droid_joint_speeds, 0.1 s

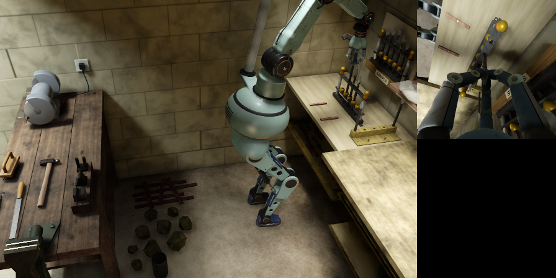R joints -14 17 100 -4 51 17, 465 115 982, 5 0 -100, 100 -2 5, 4, tips 0 -13 146, 7 5 145, -8 4 144. Torso joints 242. Base. Camera -709 -1612 1963, 16 77 -62, 98 -20 0

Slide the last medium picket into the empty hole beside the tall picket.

[0.01, 0.17, 0.12, -0.02, -0.30, 0.02, 0.98, 0.000, 0.000, 0.000, 0.000, 0.000, 0.000, 0.000, 0.000, 0.000, 0.000, 0.000, 0.000, 0.00]
